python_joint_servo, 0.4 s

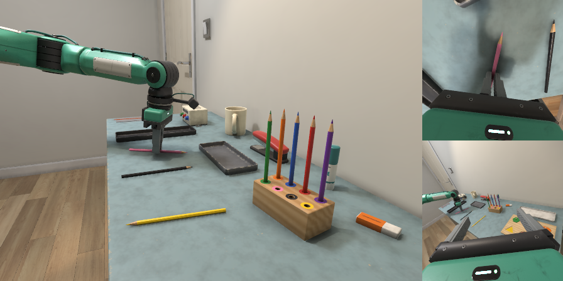R joints 17 37 42 114 -86 91 -25, 507 -473 1104, 73 65 -22, 65 -76 -7, 110. L joints 77 34 -87 78 82 -90 -165, 663 232 802, -11 6 -99, -49 -87 0, 7. Torso joints 573. Camera 552 -484 1050, 34 89 -30, 93 -36 0
right.servo_j([0.302, 0.653, 0.727, 1.984, -1.500, 1.584, -0.429])
right.gripper.move(0.110)
left.servo_j([1.344, 0.600, -1.522, 1.359, 1.433, -1.572, -2.885])
left.gripper.move(0.007)
torso.move(0.573)

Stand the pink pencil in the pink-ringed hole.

right.servo_j([0.301, 0.653, 0.728, 1.984, -1.500, 1.584, -0.429])
left.servo_j([1.401, 0.585, -1.459, 1.492, 1.401, -1.563, -2.739])
left.gripper.move(0.000)
